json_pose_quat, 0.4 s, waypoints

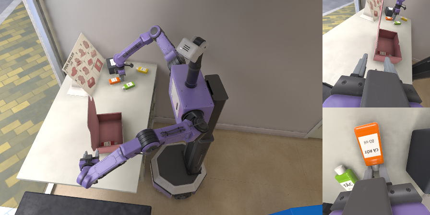R 434 -511 15, 0 0 -100, 22 -98 0, 20. L 629 224 204, -2 -86 -50, -100 2 0, 50. Base. Camera 409 857 1394, -14 -60 -79, -98 17 5
{"right": {"position": [0.434, -0.511, 0.015], "rotation": [0.001, -0.994, -0.110, 0.001], "gripper": 0.020}, "left": {"position": [0.629, 0.224, 0.204], "rotation": [0.357, 0.609, -0.617, 0.349], "gripper": 0.050}, "base": [0.000, 0.000, 0.000]}

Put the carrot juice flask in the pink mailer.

{"right": {"position": [0.433, -0.512, 0.045], "gripper": 0.010}}
